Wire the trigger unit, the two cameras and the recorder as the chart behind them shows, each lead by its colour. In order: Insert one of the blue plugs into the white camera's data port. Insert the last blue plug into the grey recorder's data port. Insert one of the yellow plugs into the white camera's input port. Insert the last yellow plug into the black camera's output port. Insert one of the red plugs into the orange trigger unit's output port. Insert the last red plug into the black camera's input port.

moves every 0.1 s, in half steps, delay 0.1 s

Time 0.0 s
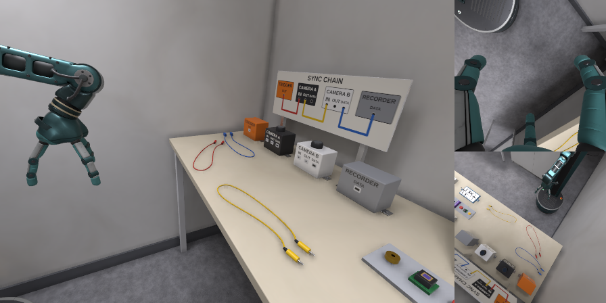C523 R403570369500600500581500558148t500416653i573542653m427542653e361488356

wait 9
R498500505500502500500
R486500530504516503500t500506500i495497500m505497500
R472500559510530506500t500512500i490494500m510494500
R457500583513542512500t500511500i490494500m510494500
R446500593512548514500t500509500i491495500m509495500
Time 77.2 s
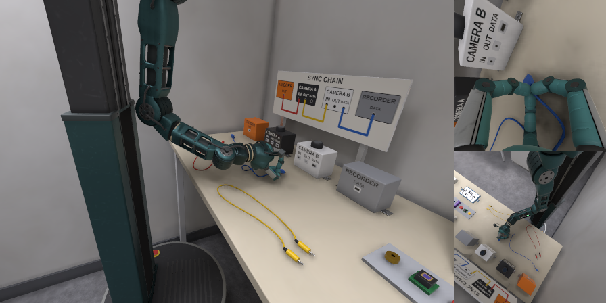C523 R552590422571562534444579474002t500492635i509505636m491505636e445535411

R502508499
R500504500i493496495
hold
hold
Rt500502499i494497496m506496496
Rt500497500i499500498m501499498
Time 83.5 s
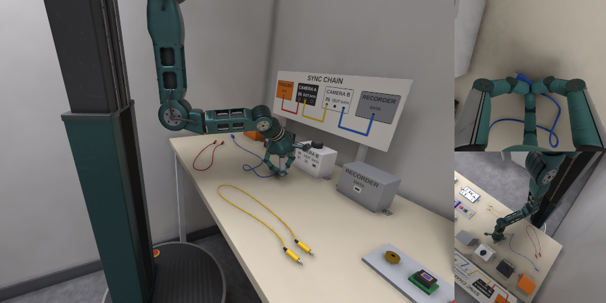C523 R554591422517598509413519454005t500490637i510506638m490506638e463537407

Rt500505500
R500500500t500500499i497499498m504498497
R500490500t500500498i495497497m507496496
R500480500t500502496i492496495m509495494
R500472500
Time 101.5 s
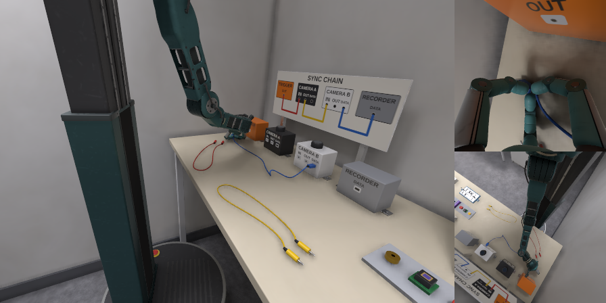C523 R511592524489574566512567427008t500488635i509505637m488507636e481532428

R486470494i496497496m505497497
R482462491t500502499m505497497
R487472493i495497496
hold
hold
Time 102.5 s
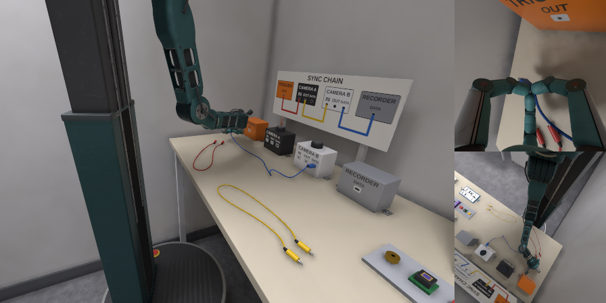C523 R508581519490568573503573432006t500490635i509505636m488507636e472535418

R512434440533532537500i493496495
R518438443533532542500t500503499
R525444449531532543500m508495495
R526448451529530544500i492496494
R530450453528526542500
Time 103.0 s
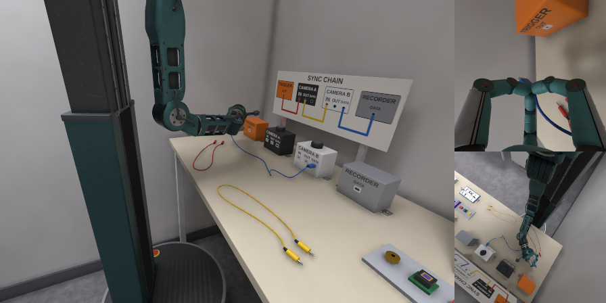C523 R511564504495542591462583459005t500491634i509505637m488507637e458537404

R534452453531526543500
R540456455532526544500t500501500
R541460457532524544500i492495494m508495494
R543460456534522544500
R544462455535522543500
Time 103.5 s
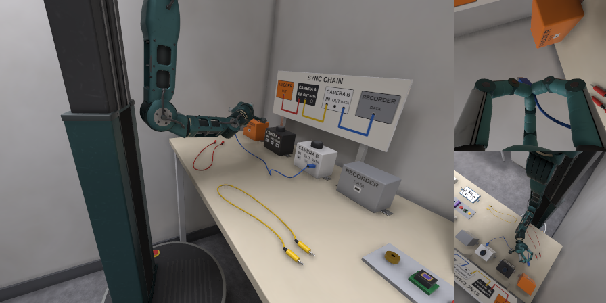C523 R520551493505516599427568493003t500493633i509505637m489507637e451536400

R546464454535520543500
R549466455535520543500
R551468454537518542500
R551472454539518541500
R551474451539516541500
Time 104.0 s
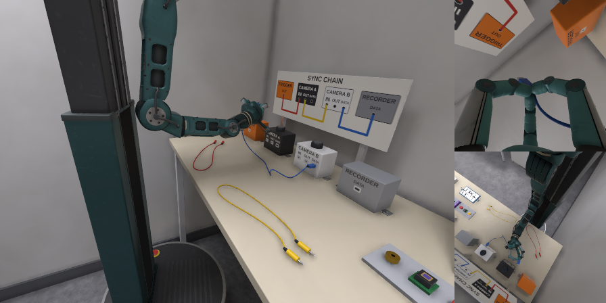C523 R532542481521490597409533524003t500493633i509505637m489506637e448535399

R551474451539514541500
R550476449541514540500
R549478450542514537500
R547482447543512536500
R546482445543510536500
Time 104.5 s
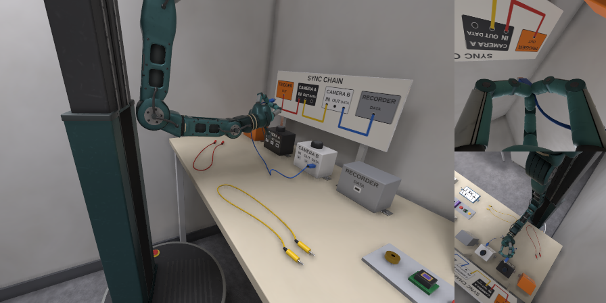C523 R545535468541467585409488539003t500493633i509505637m489506637e447535401

R545486443543510536500t500501500
R542488442543510536500
R541490439544510534500t500500501i493496495m507496495
R538492438544510534500t500501500i492495495m508495495
R537496436547508534500t500500501i493496495
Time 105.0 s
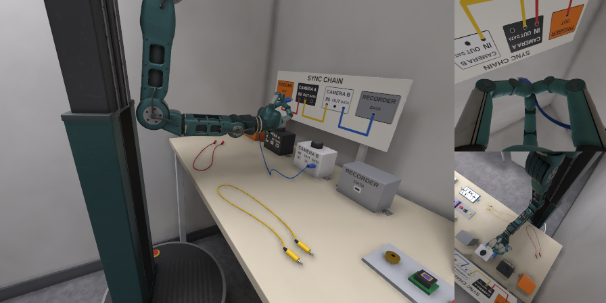C523 R557531453560453565422447533003t500494633i509505637m489506637e447535402

R535498433551508534500m507496495
R531502433550506533500i493496495m507496495
R526502433549506529500i492496495
R521506435548506527500i493496495
R518510435548506527500
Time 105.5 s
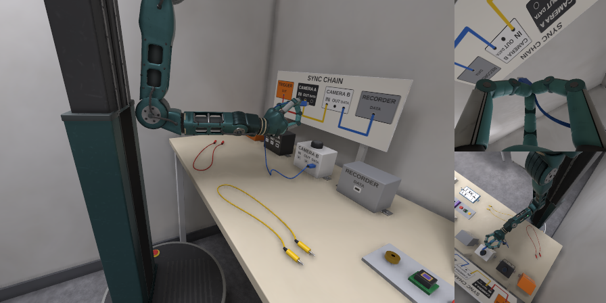C523 R566530436577450539443418507003t500494634i509505637m489506637e446535405

R517514433549506526500
R515516429551506525500
R513520433553506525500
R512522435550506524500
R510528436551506521500
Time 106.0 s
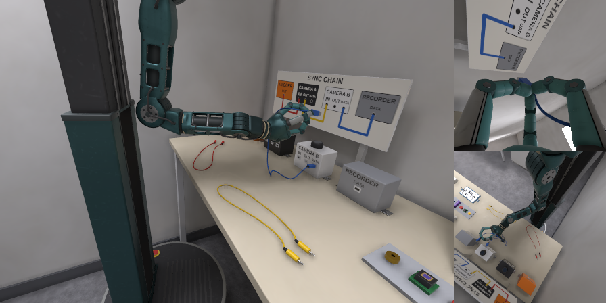C523 R570534418589457514463412471003t500494634i509505638m489506637e446535408

R508528437548506518500
R506520459533504512500
R503508483
hold
hold
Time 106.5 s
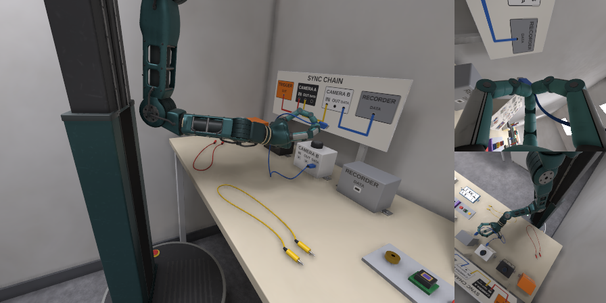C523 R572540406595467498472422444003t500494634i509505638m489506637e448535410

hold
hold
hold
hold
hold
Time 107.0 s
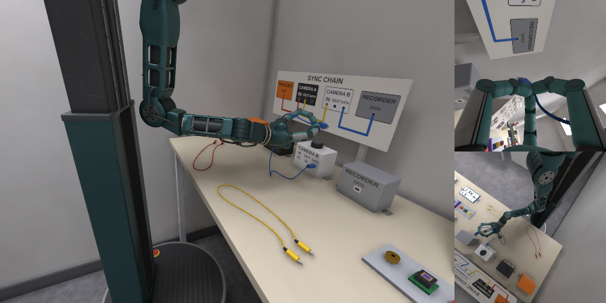C523 R572540406594467498472422445003t500494634i509505638m489506637e448535410

R502516474522502507500
R508534449541504515500
R511552434554506517500
R514562435554506517500
R516574435556506516500
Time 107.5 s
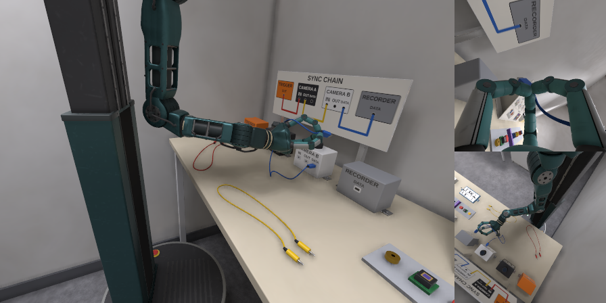C523 R573546397596476489476434428003t500494634i509505638m489506637e451536411

R520582438556506516500
R524588443556504516500
R531586451554502517500
R539582458554502517500
R547576469549500517500
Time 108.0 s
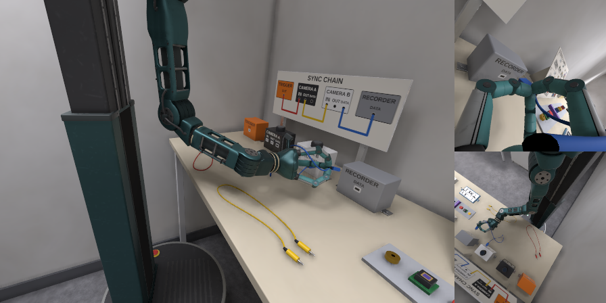C523 R578567382598498479479473406003t500494634i509505638m489506637e465537406

R550554492531500513500t500501500i492496495m508496495
R549530513i492495494m508495494
R538514521t500502499i491495493m509495494
R526508516500500500500t500501500i493496495m507496495
R514504509
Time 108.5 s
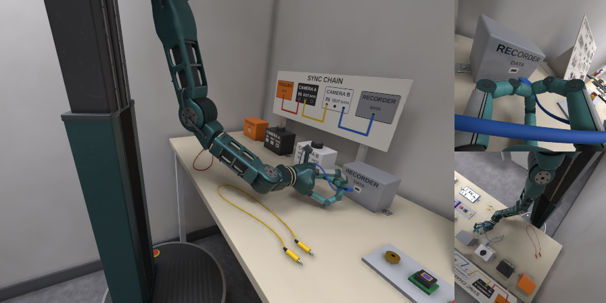C523 R590579380597510480480494402003t500494634i509505638m489506638e482534398

hold
hold
hold
R505498506499504498500
R513500512498510496500
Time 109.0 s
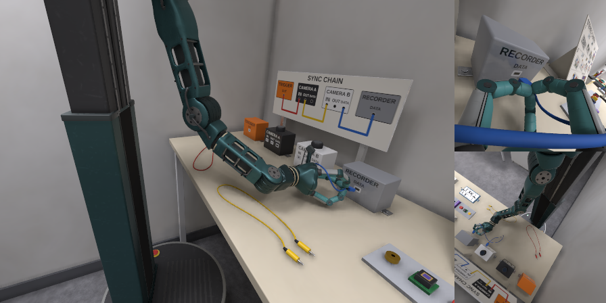C523 R592580381597510480480494402003t500494634i509505638m489506638e484533397

R514502511498508496500
R513504504
R509504500
R506502499
R505502502
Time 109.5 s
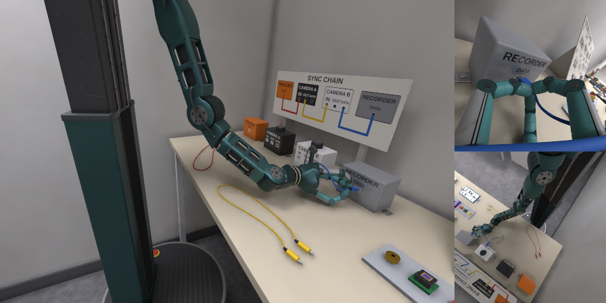C523 R595580383597508475476493403002t500494634i509505638m489506638e487532398

R505500502m507496495
R505500502
Ri492495494m508496495
Rt500501499i491495493m508495494
Ri490494493m509495494
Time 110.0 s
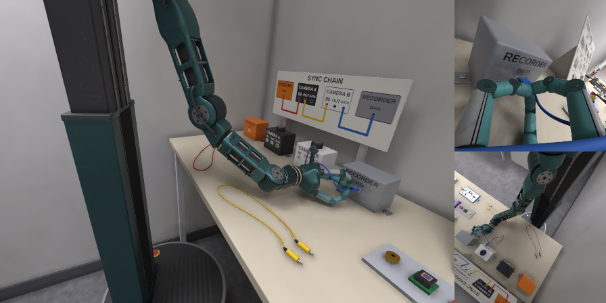C523 R595580383597508475476494403002t500494634i509505638m490506637e488532398

Ri491495493
R505500502t500501500i491495494m508495495
R506500504501500502500i492495494
R506504504501502511500m507496495
R508510503503504519500
R508512503507506526500t500500501i492496495
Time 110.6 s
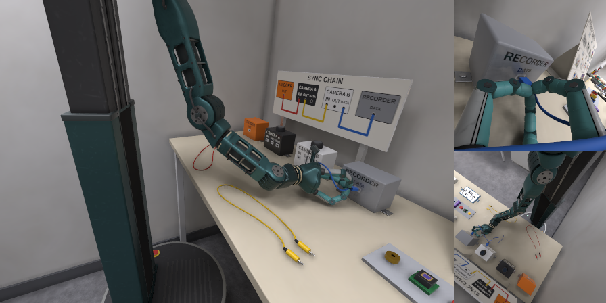C523 R595581383596513474475493403002t500494634i509505638m490506637e487532398

R508510503509506527500
R510506502505504518500m506496496
R509504500502502508500
hold
hold
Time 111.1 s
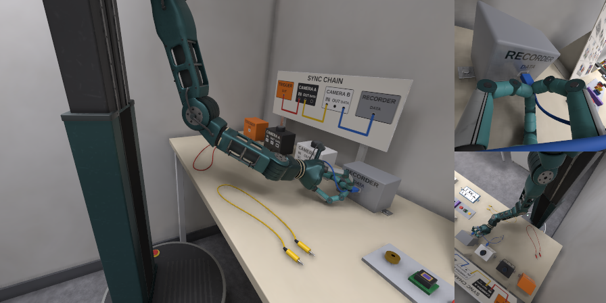C523 R596583383592527472473494404002t500495633i510506638m490506638e483534400

R510508497501504511500
R510510497504506516500
hold
R509506500498500501500
R509504500493496495500
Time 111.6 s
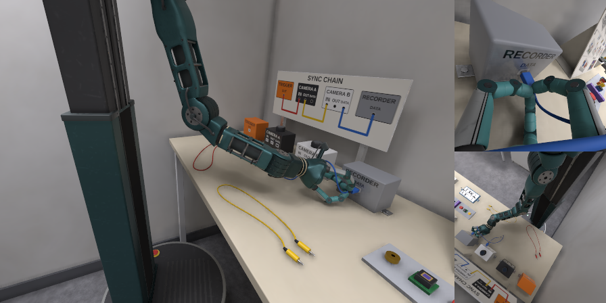C523 R596584383589533470471494405002t500495633i510506638m489506639e483534401

R509502500488492495500
R508504498488494499500
R508506498490496503500
R509506500497500504500
R507504501503502505500
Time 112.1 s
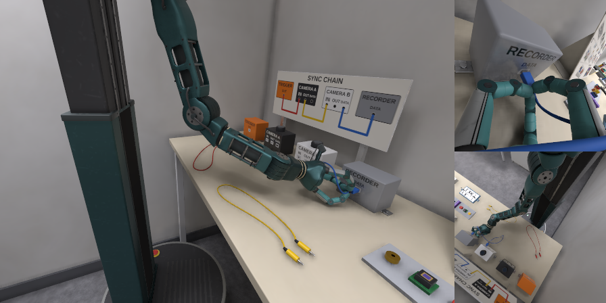C523 R596584382592529472475487404003t500495633i510506638m489506639e484534400

R508502503505502504500
hold
hold
R510506502i492495495
hold
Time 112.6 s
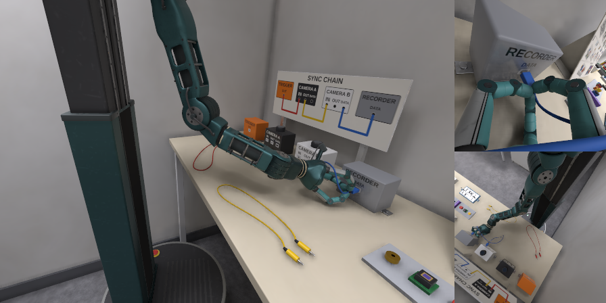C523 R596584383591531472474489404003t500495633i510506638m489506639e484534400

R512506501
R513506503
R514506502t500498502
R515504503
hold
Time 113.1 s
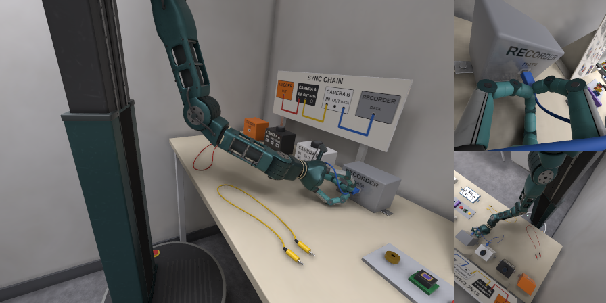C523 R596584383591531471474489404003t500496632i510506637m489506639e484533400

R513504503
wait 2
R511504503
R512504505
R512502505
R512502505
hold
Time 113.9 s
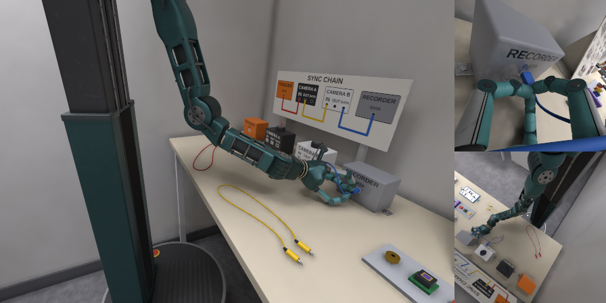C523 R597584383591531471474489404003t500495632i510506637m489506639e485533400

hold
R513504504
R514504506
hold
hold
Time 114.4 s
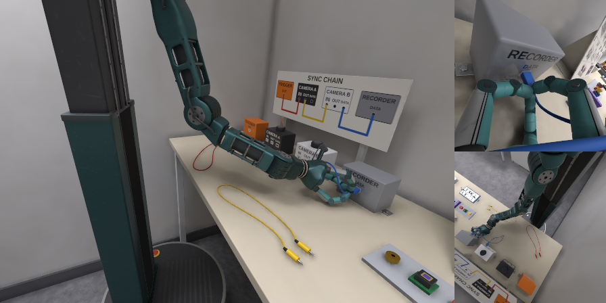C523 R597584383591531471473489404003t500495632i510506637m489506638e485533400

R511502503
R505502502
R500502500
R496502497
hold
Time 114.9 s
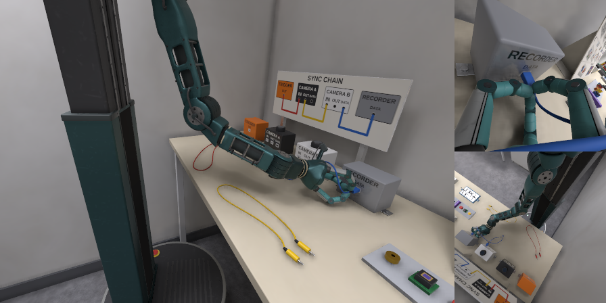C523 R597584383591531472474489404003t500495633i510506638m489506638e484534400

hold
R499502498500502500500t500500501i491495495m508496494
Ri491495494m508495493
Rt500501500i490494493m509495492
hold
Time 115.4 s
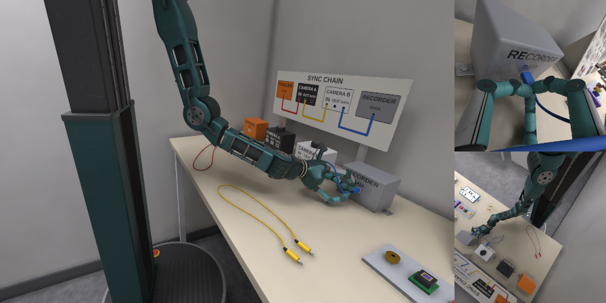C523 R597584383591530471473489404003t500495633i510506638m489506639e484534400

R499500498t500498501i494496495m506497494
R499498498t500491502i501500497m500500496
R495498503t500488504i506503499m495503498
R488496506t500488504i506504499m494503498
R480492508t500490504i506503500m494503499
R474488511501500502500t500497501m497502500
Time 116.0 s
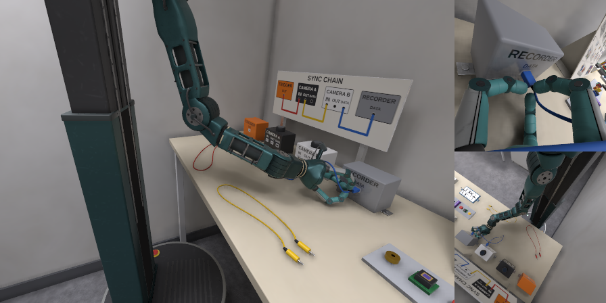C523 R596584383591531471473489404015t500484636i514508636m486508636e482534401

R463484512504498512500m499500500
R454476512508498525500t500501499
R446468514511500539500
R445462515514500549500
R443454516518502556500
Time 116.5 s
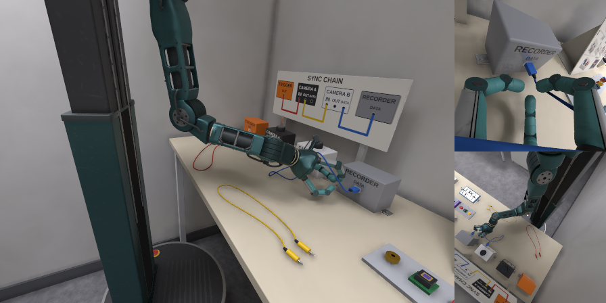C523 R586579387585546474476490403021t500481636i516509636m484510636e471536404

R446448512519502560500
R454444510518502556500
R463442508514502549500
R477456507510500533500i500500501
R488478504
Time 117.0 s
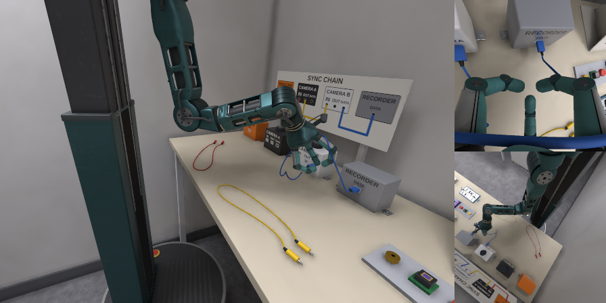C523 R573568390553583483480494402021t500481636i516509636m484509636e477535402

hold
hold
hold
hold
hold
R489502492503502514500
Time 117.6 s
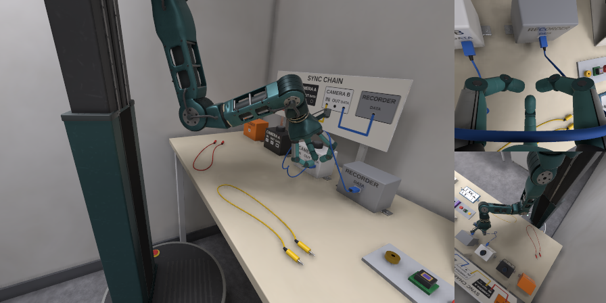C523 R571565391548587486481495402021t500481636i516509637m484509636e480535401

R478508484508500529500
R471512474512500541500
R469516471514500545500i501500499
R469516471515500546500
R471516474513500543500i500500499
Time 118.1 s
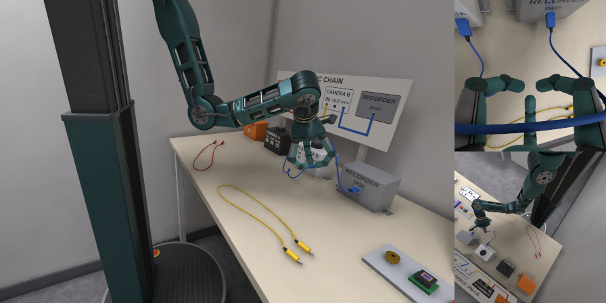C523 R565568387525597493481497402021t500481636i516509637m484509636e489532397

R479510481510500533500
R487506488506500521500i499500500
R493502495
hold
hold
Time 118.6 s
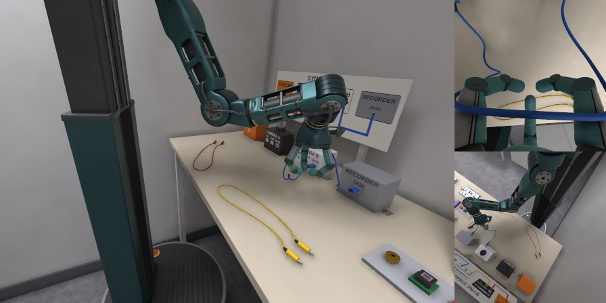C523 R560570383500600501482501402021t500481636i516509636m484509636e498527391

hold
R489512470491504491500
R474524437484510481500
R459532411478514475500
R452532401475514473500
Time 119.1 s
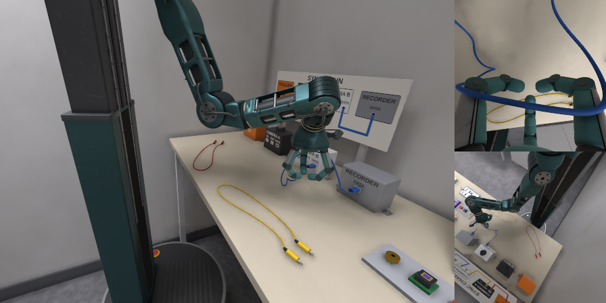C523 R558573377506600495479496402020t500481636i516509636m484509636e493529391

R448532399470514473500
R446534399468516472500
R444534400468516472500
R445534405466516473500
R450530420470514477500
